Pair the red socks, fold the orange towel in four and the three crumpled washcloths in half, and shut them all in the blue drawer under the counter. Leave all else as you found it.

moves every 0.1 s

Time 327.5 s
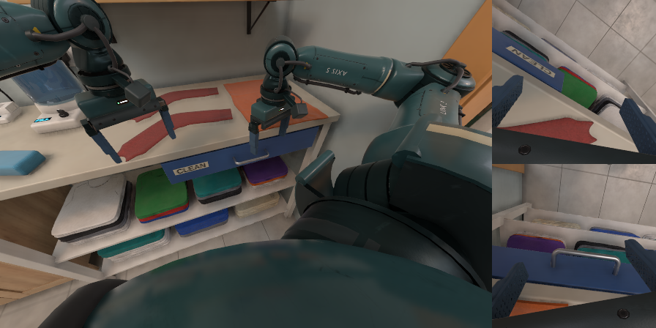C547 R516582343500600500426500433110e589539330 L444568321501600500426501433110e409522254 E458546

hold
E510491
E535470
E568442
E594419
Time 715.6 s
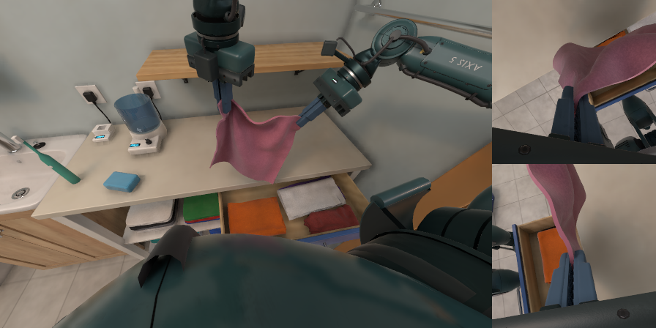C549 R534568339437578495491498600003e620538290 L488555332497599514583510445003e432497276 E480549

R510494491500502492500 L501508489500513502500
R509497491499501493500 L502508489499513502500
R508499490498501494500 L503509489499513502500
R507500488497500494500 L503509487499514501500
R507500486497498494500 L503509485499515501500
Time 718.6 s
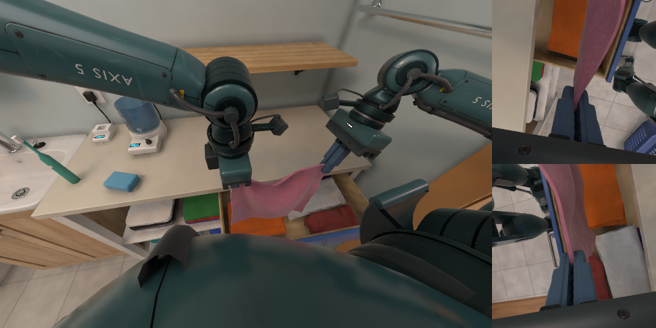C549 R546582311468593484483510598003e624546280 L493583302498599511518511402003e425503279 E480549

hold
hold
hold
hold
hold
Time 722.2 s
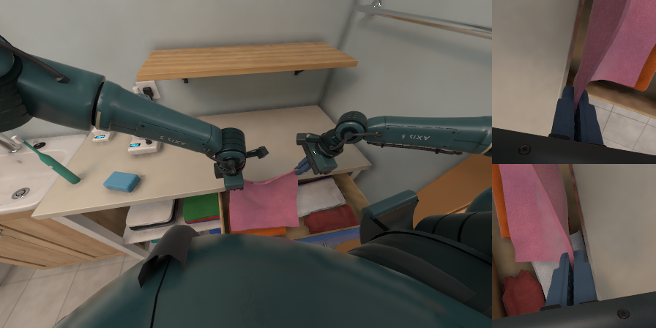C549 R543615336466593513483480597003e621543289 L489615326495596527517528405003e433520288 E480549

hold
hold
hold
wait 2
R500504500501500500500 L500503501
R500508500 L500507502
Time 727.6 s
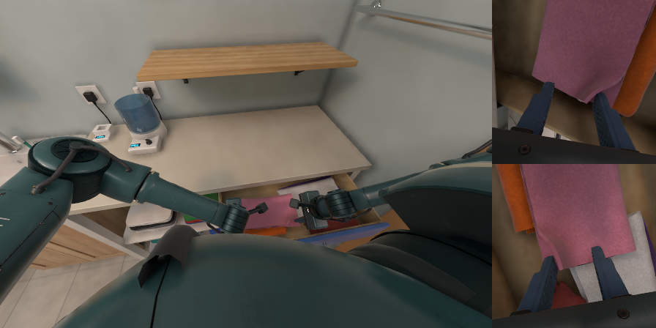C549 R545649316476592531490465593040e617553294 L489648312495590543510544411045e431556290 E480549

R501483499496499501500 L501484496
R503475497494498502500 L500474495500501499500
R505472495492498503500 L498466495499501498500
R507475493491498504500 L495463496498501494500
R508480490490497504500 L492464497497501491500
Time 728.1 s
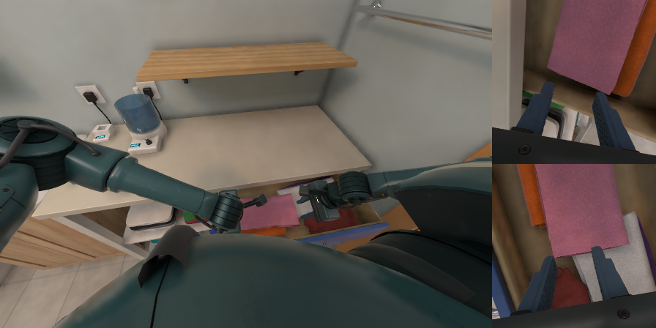C549 R548637314470594518488478597040e623546284 L488633309501591542511541410045e424546290 E480549

R510484487490497504500 L487466497497502489500
R512487484490498505500 L483467496497502489500
R514490482490498505500 L480469496497502490500e459476479
R514493482490498504500 L478472496497501491500e461477476
R513495483492498503500 L478476497497501492500
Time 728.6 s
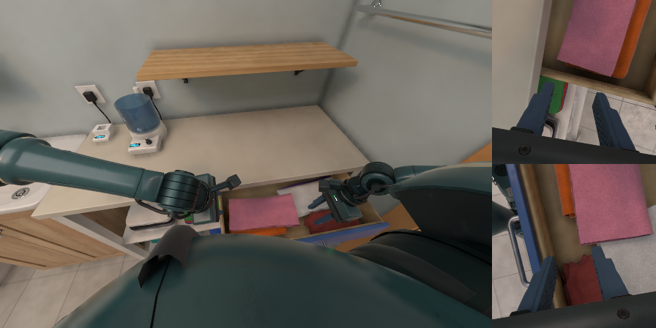C549 R554631305462593500485494599040e627541270 L479616307519591537515534407045e403534280 E480549

R512497486494498503500 L480481497498501493500
R510498489495498502500 L484486498499501495500
R507500492496499501500 L489491499499501497500
R504500495 L494496500
L498499500
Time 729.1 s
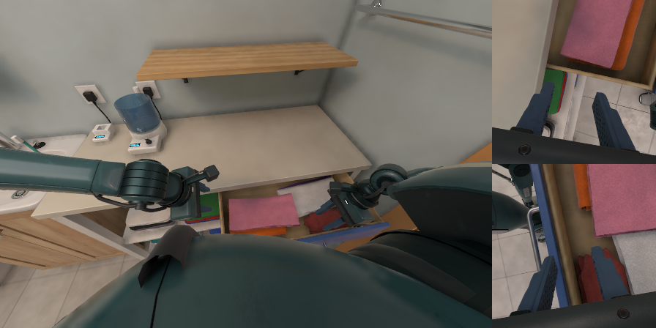C549 R558630300460591493483500599040e628539264 L472610307525590535516532407045e392530271 E480549

hold
hold
R500502494500500500491
R501505488
R502508481501500500500
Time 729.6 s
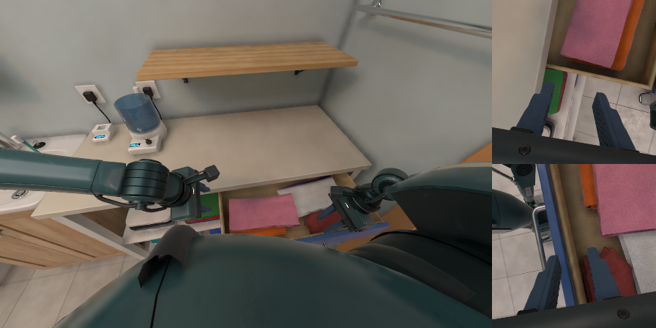C549 R558632297460591493483500599031e628538263 L472611307525590535516532407045e392530271 E480549

R503510478502500500494
R504513477
R504515478502500500500
R505517479
R506519481502499498500
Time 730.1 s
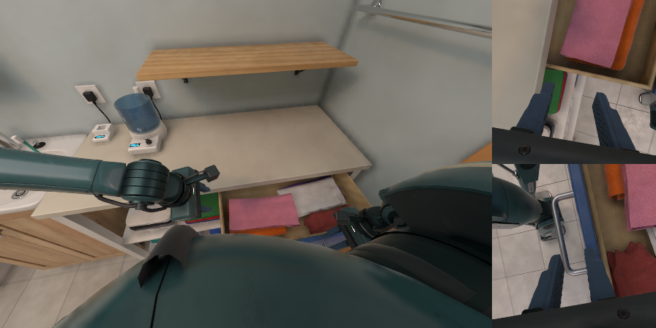C549 R560639286460592496483497598025e628536261 L472611307525590535516532407045e392530271 E480549

R506522486502499497500
R505524489502500496500e498509519
R501525493501500494500e496515529
R496525496501500493500e494518535
R494522500501500494500e490520535
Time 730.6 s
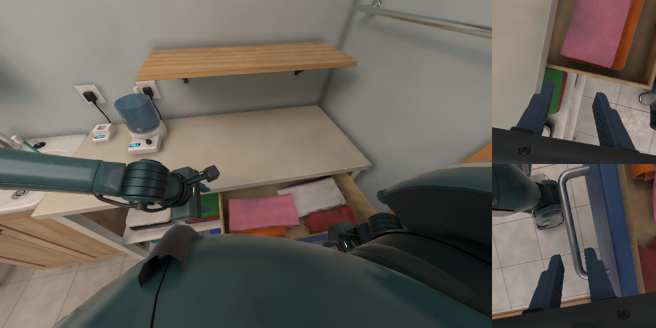C549 R561652282469595499482495598025e626542273 L472611307525590535516532407045e392530271 E480549

R493518500501500495500
R493513500
R494509500501501498500
R497505500
hold
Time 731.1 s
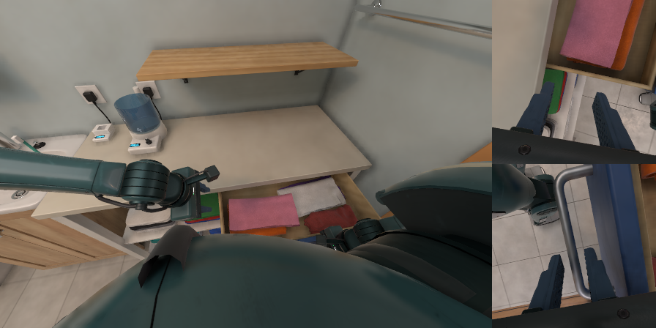C549 R558657282473596501483494598025e623549284 L472611307525590535516532407045e392530271 E480549

hold
hold
R499500500500500500496
hold
R500500500500500500496
hold
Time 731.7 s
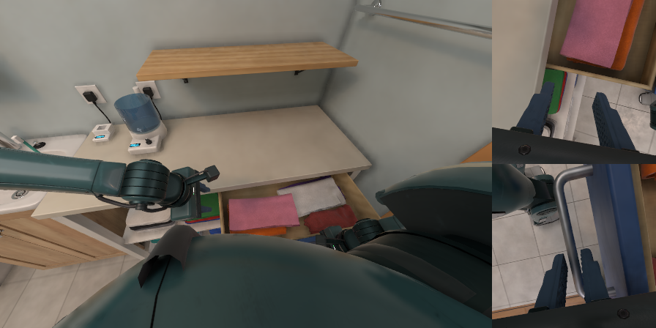C549 R558658282473596501483494598017e622549284 L472611307525590535516532407045e392530271 E480549

R500500500500500500496
hold
R500500499499500500497
hold
R500500499500500500497
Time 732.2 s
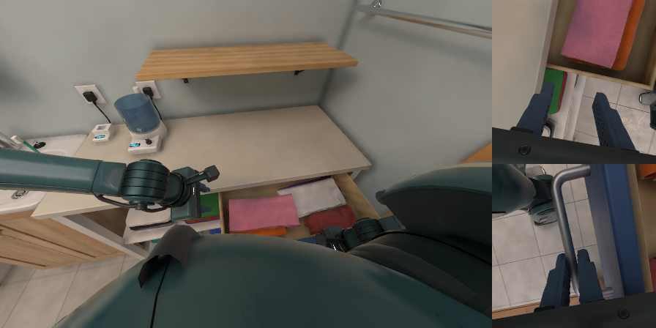C549 R558657282473596500483495598010e622549284 L472611307525590535516532407045e392530271 E480549

hold
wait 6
R499500503501500500500
R498500508502500500500
R497500517504500500500
R495500525506500500500
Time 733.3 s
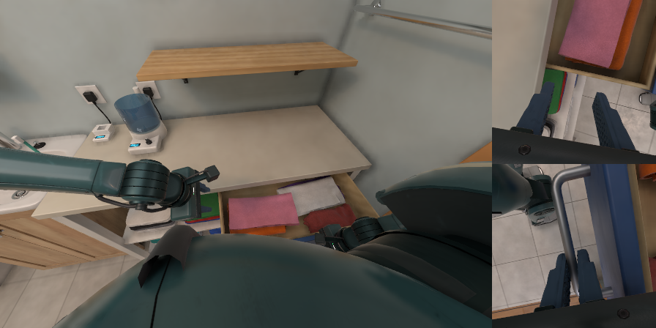C549 R557657285473596502483493598010e622549285 L472611307525590535516532407045e392530271 E480549

R494500530508500499500
R494500531508500499500
R494500531508500500500
R494500530508500500500
R494500528508500500500e498506501
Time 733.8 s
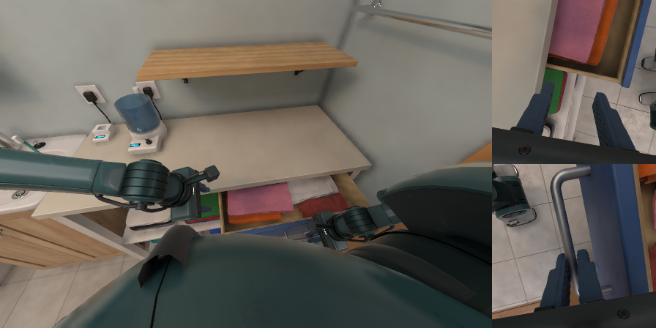C549 R555657299474596514483481597010e621551288 L472611307525590535516532407045e392530271 E480549

R495500524507501500500e499507500
R495500518506501501500e500507497
R495500518506501501500e500508496
R495500518505501500500e500512494
R495500519505501500500e501513492
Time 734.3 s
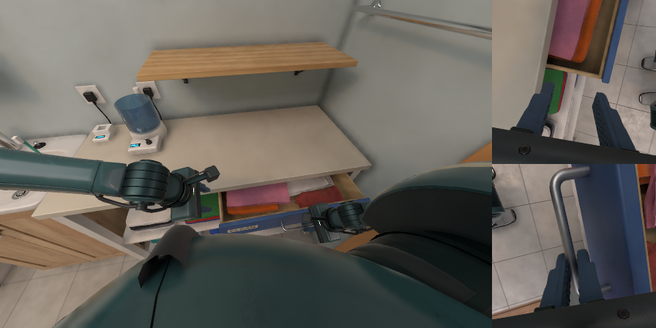C549 R554657308475594524483472594010e621555286 L472611307525590535516532407045e392530271 E480549

R495501519506501500500e502513491
R494501521507501500500e501516490
R494501526508502500500e500521488
R494501529508502500500e500524485
R494501530509502500500e499526483
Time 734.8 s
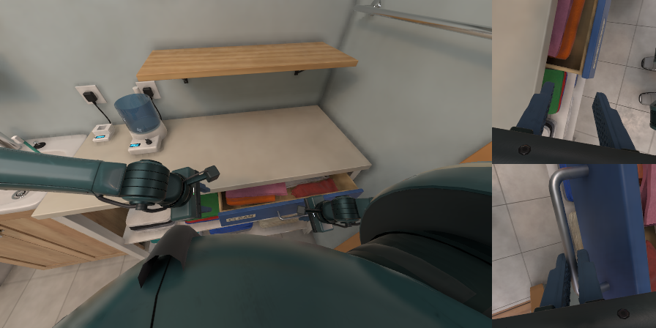C549 R552657319476591535483461590010e621562281 L472611307525590535516532407045e392530271 E480549

R494501530509502500500e497528482
R495501529508502500500e495529483
R495501527507502500500e494528483
R496501524507502500500e493527484
R497501519506502500500e493523486
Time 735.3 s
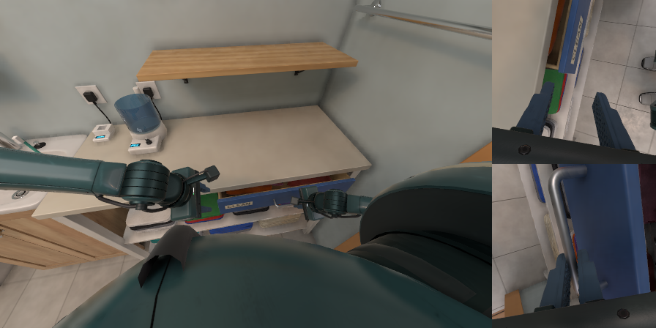C549 R549657333476585546484449585010e619575273 L472611307525590535516532407045e392530271 E480549

R498501515504502500500e493519489
R499501510e495512493
hold
R500501503501501500500
R500501502
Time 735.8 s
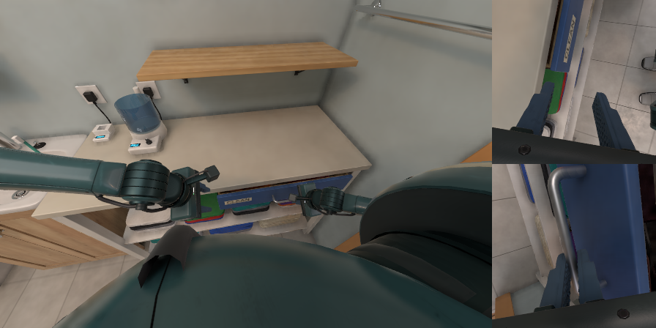C549 R549657336477584549484447583010e618580270 L472611307525590535516532407045e392530271 E480549

hold
hold
R500501503
R499501505
R499501506
R499501506
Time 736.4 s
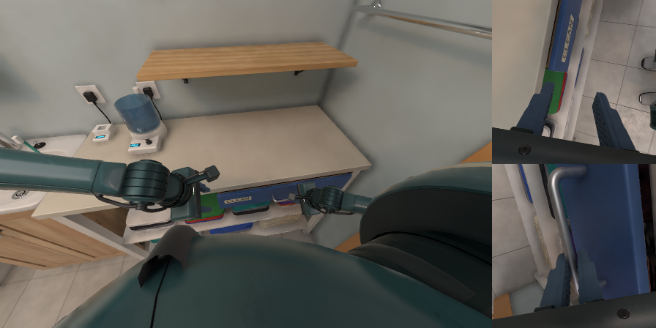C549 R548657338477584550484446583010e617580270 L472611307525590535516532407045e392530271 E480549

R499501506
R499501507
R499501507
R499501506
R499501506
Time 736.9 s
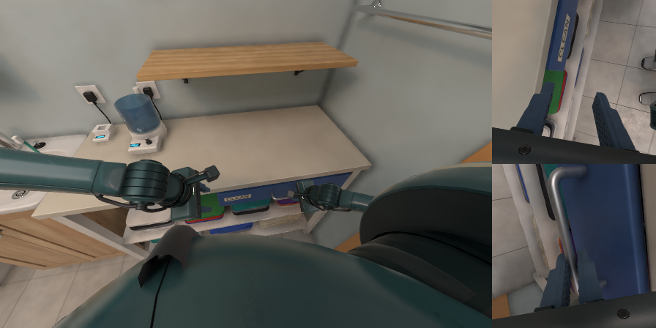C549 R548657340477584550484446583010e616581272 L472611307525590535516532407045e392530271 E480549

R499501506
R499501507
R499501507
R499501506
R499501508
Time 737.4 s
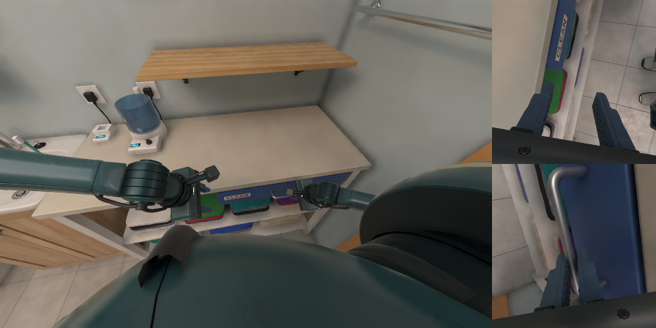C549 R548657342477584549484447583010e616582273 L472611307525590535516532407045e392530272 E480549

R498501510
R500501501
hold
hold
hold
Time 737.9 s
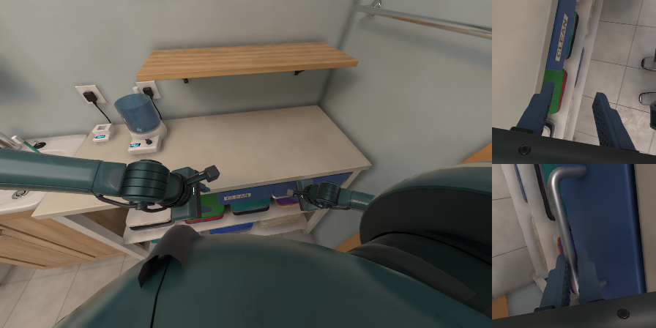C549 R548657341477584550484446583010e616582272 L472611307525590535516532407045e392530271 E480549

hold
hold
R500500500500500500500
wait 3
R500500500500500500518
hold
hold
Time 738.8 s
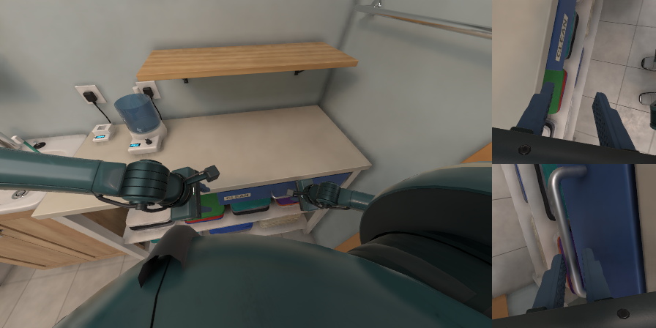C549 R548657341477584550484446583024e616582272 L472611307525590535516532407045e392530271 E480549

hold
hold
hold
R501499499
R502494497500501500500
R503487493
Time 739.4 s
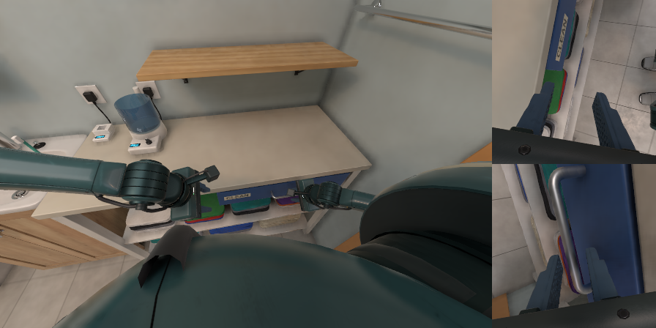C549 R548655340477584550485446583028e616581272 L472611307525590535516532407045e392530271 E480549

R506481489
R508477486500500501500
R510475486498500502500
R510477487496499503500
R508483490
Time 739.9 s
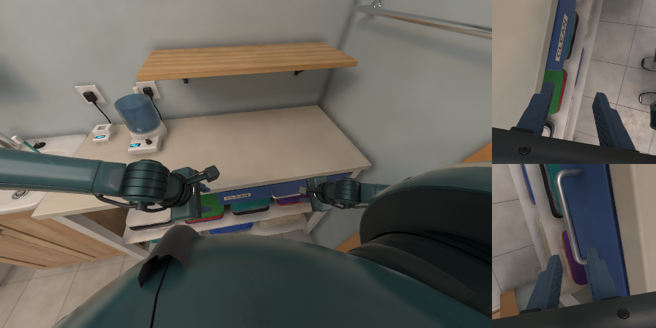C549 R552643333474584547485448584028e623563274 L472611307525590535516532407045e392530271 E480549

R503490493498499502500e502466517
R500493495498498502500e498467522
R502493497
R504492496498499501500e496471516 Le500500499
R505491494498499501500
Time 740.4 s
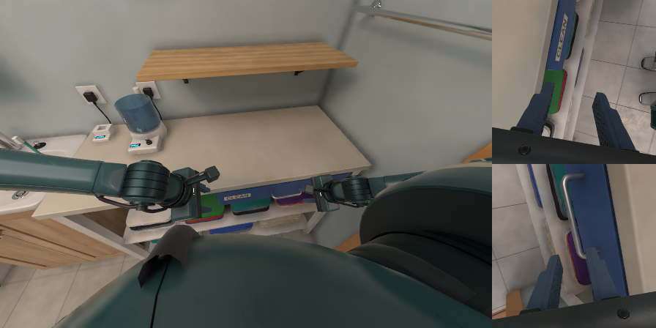C549 R554640331471585544485451586028e623547284 L473611307525590535516532407045e392531271 E480549

R510485492497499502500
R514482488496499503500
R516479489496499503500
R514483489497498503500
R510489492497498502500
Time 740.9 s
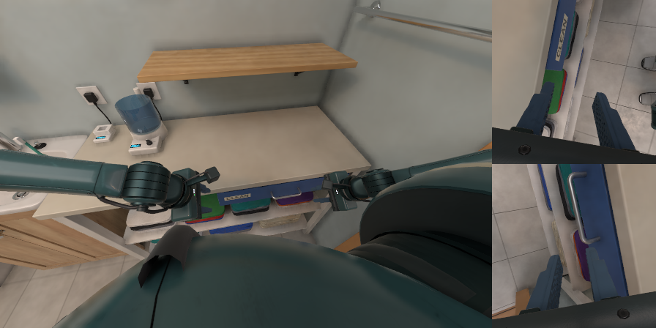C549 R561632325467586538485455588028e622528283 L472612307525590535516532407045e392531271 E480549

R507492495498499502500
R504496497
hold
hold
hold
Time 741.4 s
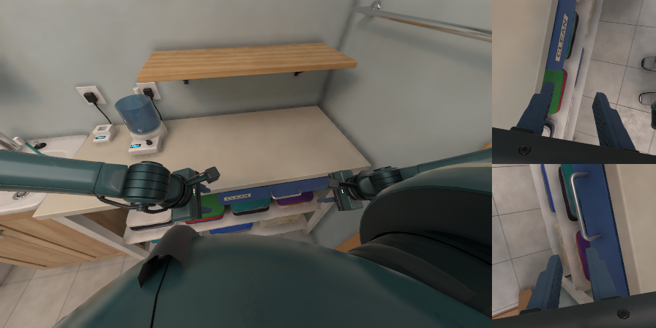C549 R562630324465586537485456589028e621524282 L472612307525590535516532407045e392531271 E480549

hold
hold
hold
hold
hold
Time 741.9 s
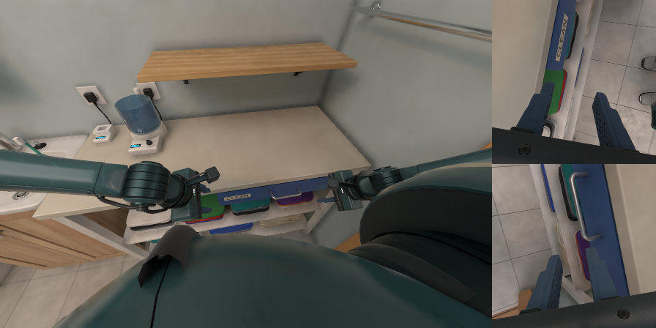C549 R562630324465586537485456589028e621524282 L472612307525590535516532407045e392531271 E480549

done
